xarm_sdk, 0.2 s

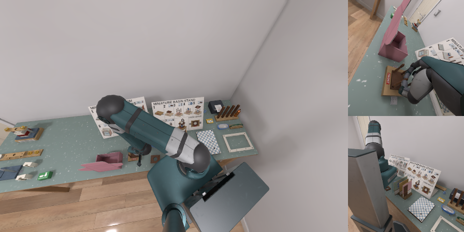R 366 238 77, 2 0 -100, 80 60 2, 0, tips 19 37 106, 20 55 108, 6 45 63. Base. Head -32 56. Camera 0 135 948, 47 -30 -83, -53 -85 0
arm.set_servo_cartesian([366.0, 237.7, 76.9, 178.9, 0.7, 126.6])
arm.set_gripper_position(0)
arm.move_thumb(18.7, 36.6, 106.0)
arm.move_index(20.4, 54.9, 107.8)
arm.move_middle(6.4, 44.9, 63.0)
base.move(0.0, 0.0, 0.0)
head.move(-32.3, 55.8)

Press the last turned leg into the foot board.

arm.set_servo_cartesian([365.5, 237.0, 74.8, 178.9, 0.7, 126.6])
arm.set_gripper_position(4)
arm.move_thumb(19.7, 42.6, 103.7)
arm.move_index(20.7, 47.9, 103.6)
arm.move_middle(6.4, 44.9, 62.9)
base.move(0.2, 0.0, 0.0)
